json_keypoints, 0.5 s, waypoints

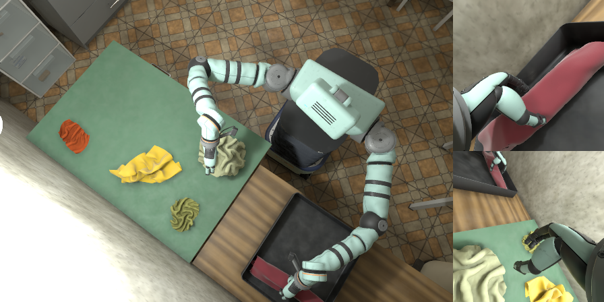R 597 -237 163, 0 0 -100, 91 42 0, 40, tips 13 13 104, 18 66 105, 4 66 105. L 806 241 21, 2 0 -100, -100 0 -2, 40, tips 13 -4 104, 18 -56 106, 4 -57 106. Base. Camera 748 -56 1245, -20 -15 -97, -57 82 -1
{"right": {"points": [596.6, -237.3, 283.4, 569.3, -250.1, 163.4, 624.0, -224.8, 163.4], "thumb": [12.5, 13.0, 104.2], "index": [17.8, 65.8, 105.3], "middle": [3.8, 65.9, 105.2]}, "left": {"points": [803.2, 240.7, 140.5, 775.7, 241.2, 19.8, 836.1, 241.2, 21.2], "thumb": [13.0, -3.8, 104.3], "index": [17.5, -56.3, 105.7], "middle": [4.0, -57.3, 105.7]}, "base": [0.0, 0.0, 0.000]}

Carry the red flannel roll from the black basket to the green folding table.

{"right": {"points": [596.8, -237.8, 283.2, 569.4, -250.4, 163.1, 624.3, -225.1, 163.2], "thumb": [12.6, 12.9, 104.2], "index": [17.8, 66.1, 105.2]}, "left": {"points": [803.3, 241.3, 143.1, 782.9, 241.0, 22.7, 829.0, 241.1, 23.7], "thumb": [13.8, -21.8, 103.3], "index": [17.0, -47.4, 102.4], "middle": [4.0, -50.2, 103.2]}, "base": [0.0, 0.2, 0.000]}
